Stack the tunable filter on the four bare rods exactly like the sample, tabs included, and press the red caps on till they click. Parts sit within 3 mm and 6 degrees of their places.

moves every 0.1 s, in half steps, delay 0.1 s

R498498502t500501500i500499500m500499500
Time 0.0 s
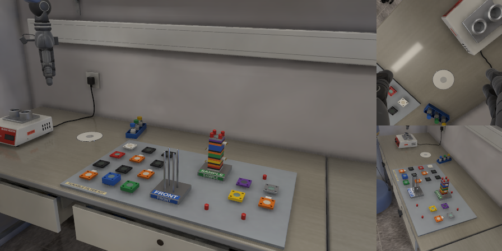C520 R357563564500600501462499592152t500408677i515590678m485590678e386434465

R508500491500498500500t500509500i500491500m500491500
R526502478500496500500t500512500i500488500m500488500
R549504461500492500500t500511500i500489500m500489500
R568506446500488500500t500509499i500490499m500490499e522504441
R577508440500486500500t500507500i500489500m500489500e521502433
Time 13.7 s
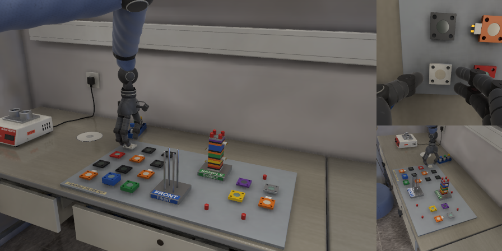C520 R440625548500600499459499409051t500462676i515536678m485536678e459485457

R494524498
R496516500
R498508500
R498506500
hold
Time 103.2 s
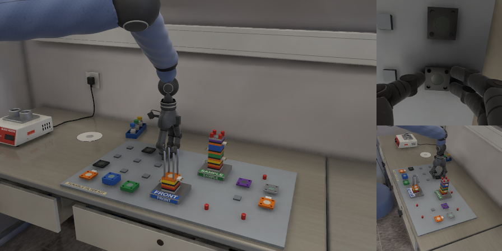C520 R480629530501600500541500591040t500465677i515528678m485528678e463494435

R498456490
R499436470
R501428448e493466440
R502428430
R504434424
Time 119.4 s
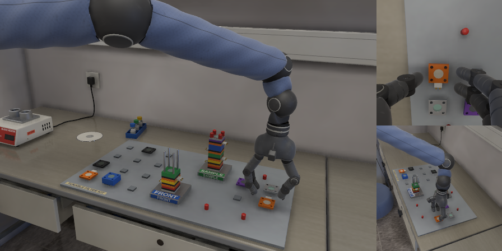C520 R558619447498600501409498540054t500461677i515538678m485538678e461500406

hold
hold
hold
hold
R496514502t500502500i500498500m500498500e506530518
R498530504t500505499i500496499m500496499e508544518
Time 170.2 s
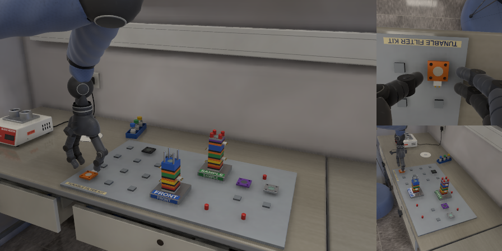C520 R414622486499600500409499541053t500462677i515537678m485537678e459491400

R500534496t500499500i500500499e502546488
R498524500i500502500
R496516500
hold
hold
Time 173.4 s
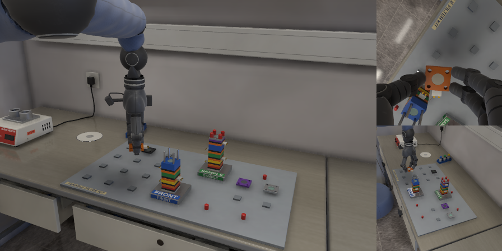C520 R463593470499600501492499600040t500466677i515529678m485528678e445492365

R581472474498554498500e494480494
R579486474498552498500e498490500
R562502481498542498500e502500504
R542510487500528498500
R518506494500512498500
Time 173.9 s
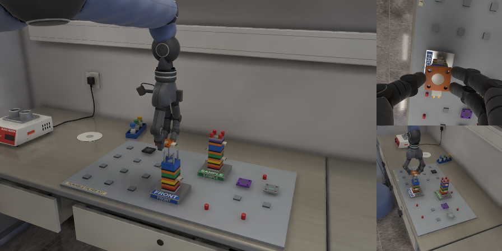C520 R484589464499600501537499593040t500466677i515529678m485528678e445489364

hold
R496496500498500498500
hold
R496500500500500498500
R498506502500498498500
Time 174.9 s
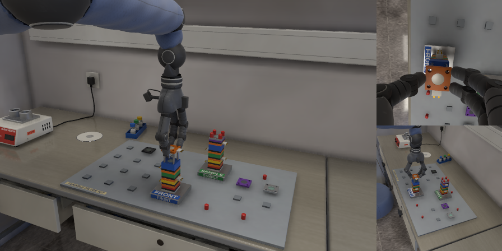C520 R486594463500600500538500593040t500466677i515529678m485528678e445490365

R496502500
hold
R496498500
hold
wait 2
R498512500
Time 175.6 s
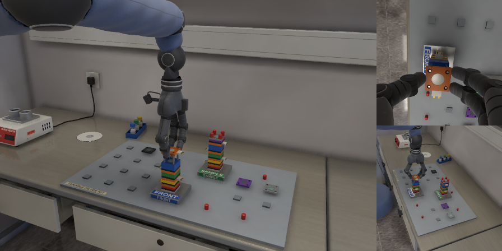C520 R486595463500600501538499593040t500466677i515529678m485528678e445491365

R498528500
R498532500
R498526500
R496512500e500502498
R496500500
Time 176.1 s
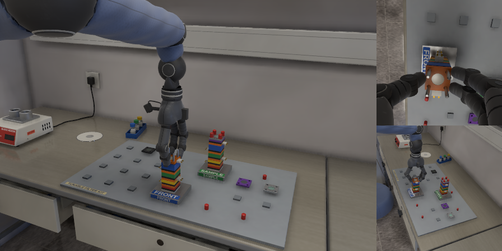C520 R486602463500600500538500593040t500466677i515529678m485528678e446492366

hold
hold
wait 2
Rt500502500i500498500m500498500
Rt500501500i500500501m500499500
Rt500498500i500502500m500502500
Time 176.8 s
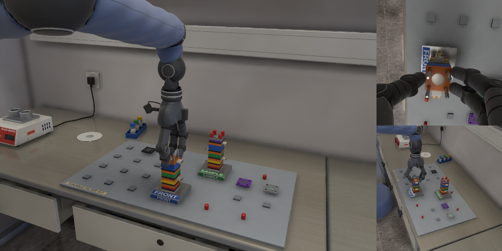C520 R486602463500600501538500593041t500465677i515529678m485529678e446492366

Rt500497500i500503500m500503500
Rt500496500i500504500m500504500
Rt500495500i500507500m500508500
Rt500498500
Rt500499500
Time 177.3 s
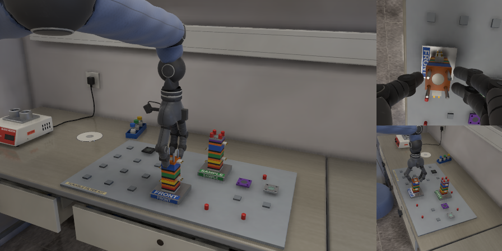C520 R486602463500600501538500593053t500460677i515536678m485536678e446492366

hold
hold
R492488502
R482470506
R462468521
R437484541
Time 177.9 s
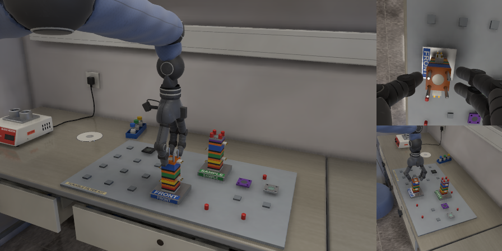C520 R483599464500600501538499593055t500460677i515538678m485538678e446491366

R433504565e521482548
R452518585e532476575
R470526597500502502500e536476589
R476530597e534484593
R478528597e532492595
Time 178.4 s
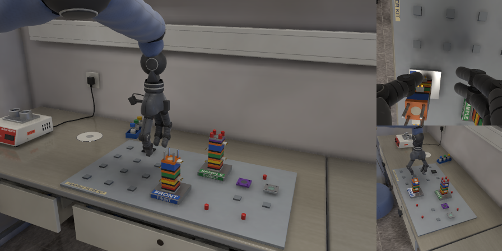C520 R471602485500600500538500592055t500460677i515538678m485538678e454485387

R478528597502502500500e528498597
R478526597e524500597
R478528599e522506600
R478528601e518506602
R478530599502502500500
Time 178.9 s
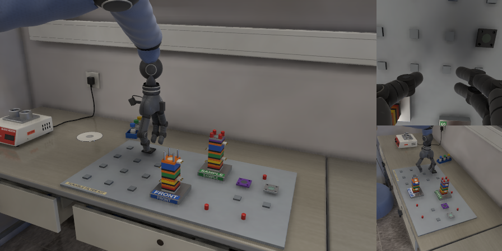C520 R466611512500600500539501592055t500460677i515538678m485538678e460484416

R480526594
R480524592
R482522578e504514582
R485516560
R491508536
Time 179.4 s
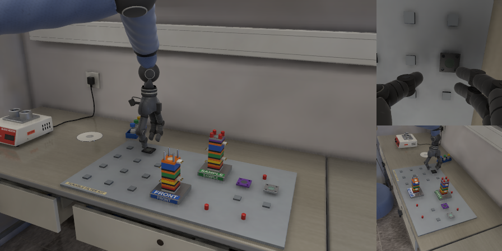C520 R461618534499600499540501592055t500460677i515538678m485538678e462486436

R494502514
hold
hold
hold
hold
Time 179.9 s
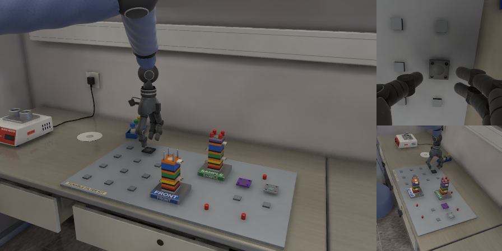C520 R460620539500600500540500592055t500460677i515538678m485538678e462487441

hold
R498498498
hold
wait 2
R494512500500502500500t500502500i500499500m500499500
R492528500
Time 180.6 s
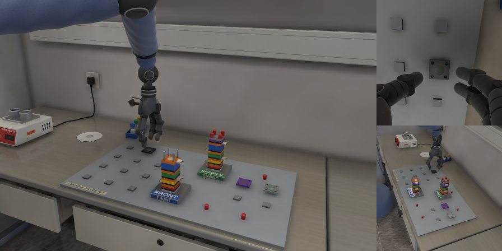C520 R460621539500600500541500591054t500461677i515538678m485538678e462488441

R494536500t500501500
R496532502m500499500
R494526500
R496516500e500508508
R496506500500502498500e500504506
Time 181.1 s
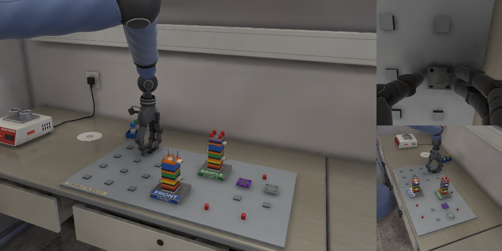C520 R460629539499600500541500591052t500462677i515537678m485537678e463493443

Re500504504
R498498500500500500500
hold
Rt500505500i500496500m500496500
Ri500495500m500495500
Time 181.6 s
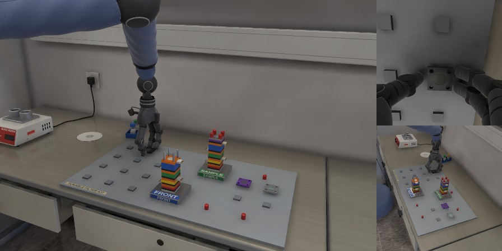C520 R460629539500600501541500591052t500462677i515536678m485536678e463493443

Rt500505500i500495500
Rt500506500i500495500m500495500
Ri500495500m500495500
Rt500506500i500495500m500495500
Rt500502500i500499500m500499500
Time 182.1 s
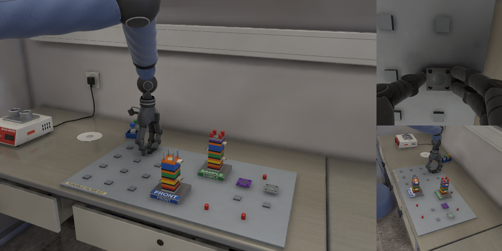C520 R460629539500600500541500591041t500467678i515530679m485531679e463492443

Rt500505498i500498499m500498499
R498496500t500507498i500497499m500497499
R500476496
R504452486i500495499m500495499
R511438458
R520436430e496470422
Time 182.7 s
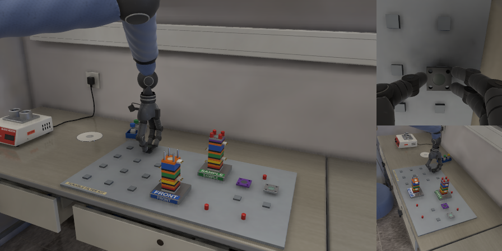C520 R461622535500600500541499591040t500468677i515530678m485531678e462489436

R526440415e494474408
R530446409e490480406
R530452407
R530450409
R530448407
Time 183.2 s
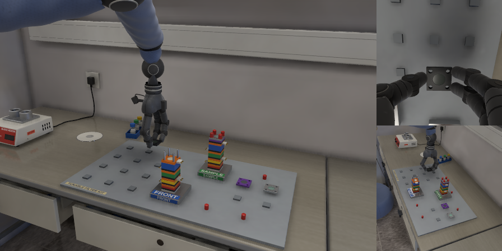C520 R470607510500600501541499591040t500468677i515530678m485531678e459483409

R530450407e478492410
R530450407
R528448409498498498500
R530448407
R532452407e470508419
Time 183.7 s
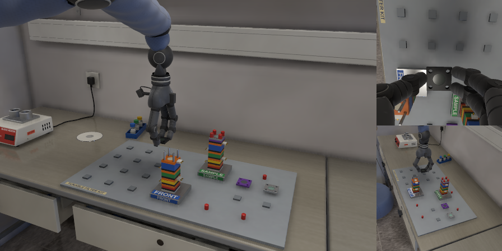C520 R478594485500600502540498591040t500468677i515530678m485531678e452484382

R532460405
R528470411
R522490427
R515504454
R506506478
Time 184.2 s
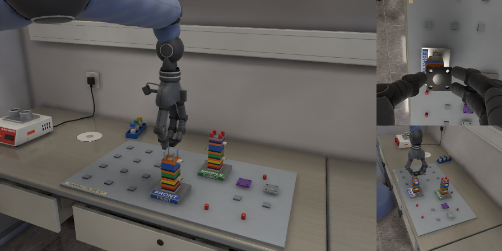C520 R485590464500600501540499591040t500468677i515530678m485531678e445489365

R500500494
hold
R498498500498500500500
hold
hold
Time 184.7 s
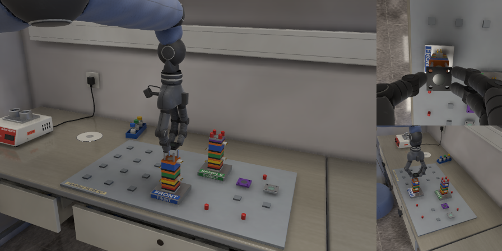C520 R486590463500600500540500591040t500468677i515530678m485531678e445489365

R494502498500504500500
R494508498500506500500
R496510498
R496510500
R496508500e500500500
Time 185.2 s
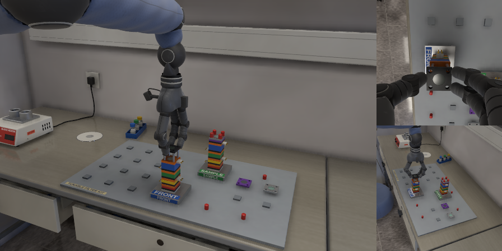C520 R485593463500600500543500590040t500468677i515530678m485531678e445490365

R496506500
R498504500
R498504500
hold
hold
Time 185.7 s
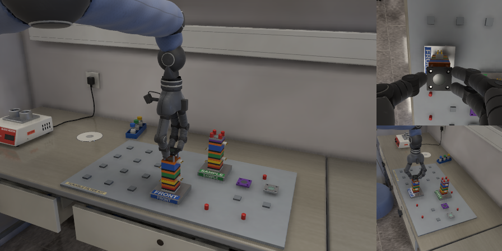C520 R486595463500600500543500590040t500468677i515530678m485531678e445490365

hold
hold
R496508500
R496520500
R496524500
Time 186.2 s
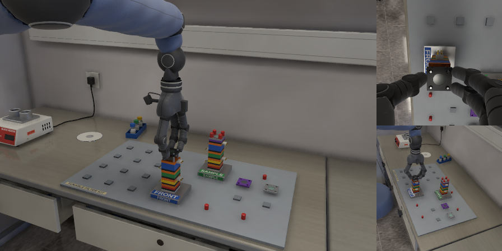C520 R485597463500600500543500590040t500468677i515530678m485531678e446491365

R498520500
R498510500
hold
hold
hold
hold
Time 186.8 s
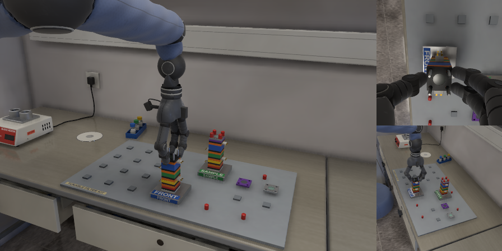C520 R485600463500600500543500590040t500468677i515530678m485531678e446492366

Rt500503499i500497499m500498499
Rt500501500i500500501m500500501
Rt500498500i500502500m500502500
Rt500497500i500503500m500503500
Rt500496500i500504500m500504500
Rt500494500i500507500m500506500
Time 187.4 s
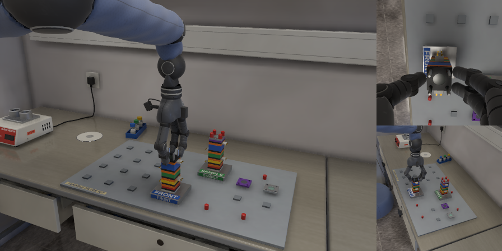C520 R485600463500600500543500590046t500465677i515533679m485534678e446492366

Rm500504500
hold
hold
hold
R502488496i500500499
R512472492
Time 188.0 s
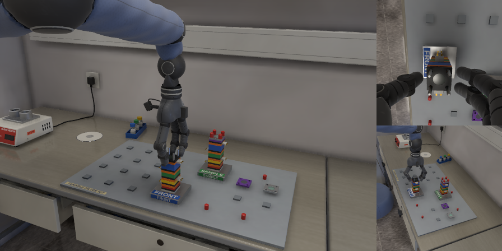C520 R486600463500600500543500590055t500461677i515539679m485538678e446492365

R536468483
R563478473e500494502
R581496472e506492514
R592512484e517492534
R590524506e525492551
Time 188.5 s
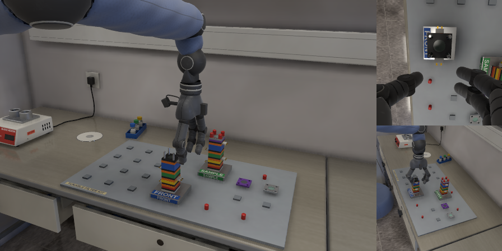C520 R504597457499600500543500590055t500461677i515538678m485538678e447490368

R585534526500498498500e534494571
R579540538e536494583
R577544542
R577544544500498496500
R579544544
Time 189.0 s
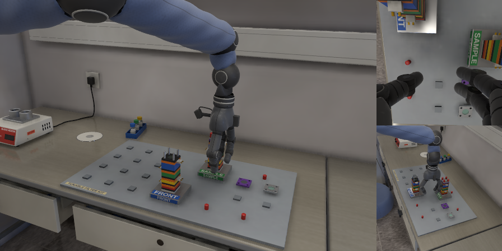C520 R524607465499600500542500591055t500461677i515538678m485538678e454488385

R577542542
R573542540e528526603
R563536537e522532590
R545524529500498496500e518544568
R524514515e511538540
